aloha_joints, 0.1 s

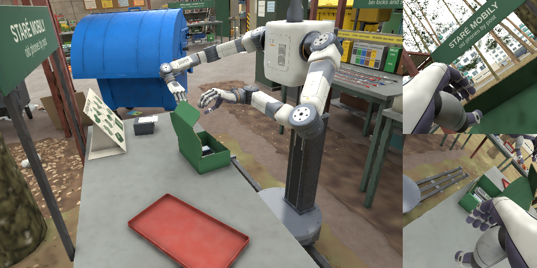R joints 58 59 -66 69 121 -87 -100, 508 -357 967, -3 14 -99, -22 96 14, 52, tips 15 13 124, 21 80 125, 4 80 126, -13 80 121, -28 83 109. L joints 48 33 -84 124 -41 -86 85, 537 51 1087, 82 -2 -57, -57 3 -82, 29, tips 15 -25 124, 21 -68 125, 4 -69 125, -13 -69 122, -28 -71 110. Torso joints 798. Base. Camera 931 1050 1499, -31 -84 -45, -92 38 -6
[0.832, 0.571, -1.473, 2.164, -0.723, -1.500, 1.488, 0.30, 0.015, -0.025, 0.124, 0.021, -0.068, 0.125, 0.004, -0.069, 0.125, -0.013, -0.069, 0.122, -0.028, -0.071, 0.110, 1.009, 1.021, -1.150, 1.203, 2.115, -1.512, -1.751, 0.54, 0.015, 0.013, 0.124, 0.021, 0.080, 0.125, 0.004, 0.080, 0.126, -0.013, 0.080, 0.121, -0.028, 0.083, 0.109, 0.798, 0.000, 0.000, 0.000]

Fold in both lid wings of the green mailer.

[0.875, 0.713, -1.467, 2.268, -0.590, -1.358, 1.469, 0.37, 0.015, -0.021, 0.124, 0.021, -0.072, 0.126, 0.004, -0.072, 0.125, -0.013, -0.073, 0.122, -0.028, -0.075, 0.110, 1.009, 1.021, -1.151, 1.204, 2.114, -1.510, -1.750, 0.54, 0.015, 0.013, 0.124, 0.021, 0.080, 0.125, 0.004, 0.080, 0.126, -0.013, 0.080, 0.121, -0.028, 0.082, 0.109, 0.799, 0.000, 0.000, 0.000]
